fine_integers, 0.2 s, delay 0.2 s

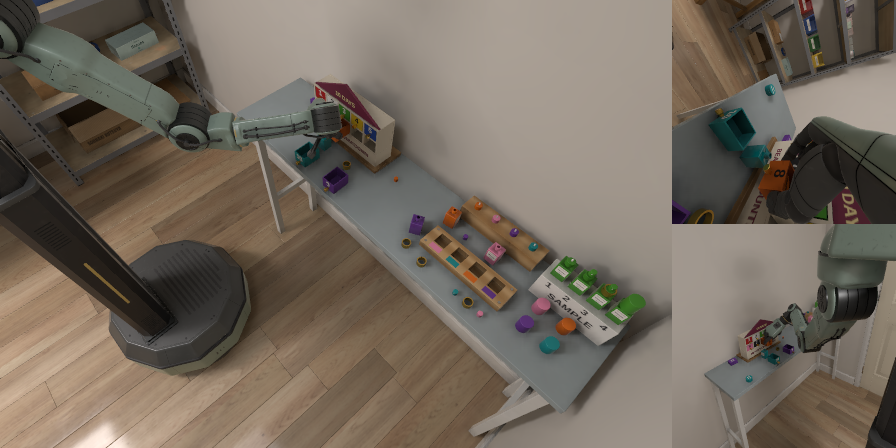R 662 -306 110, 57 -2 -82, 5 100 1, 28, tips 20 24 148, 20 87 150, 8 54 76, -14 51 68. Base. Camera 31 -1012 1008, 37 41 -83, 72 -69 -2
66239,-30558,10952,698,25287,-65,2765,1953,2366,14830,2014,8683,14970,794,5398,7591,-1358,5142,6761,0,0,0

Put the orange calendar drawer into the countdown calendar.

66480,-30546,10963,709,25275,-76,1281,2051,3846,14544,2197,7207,14669,795,5401,7582,-1356,5146,6753,-1,0,0
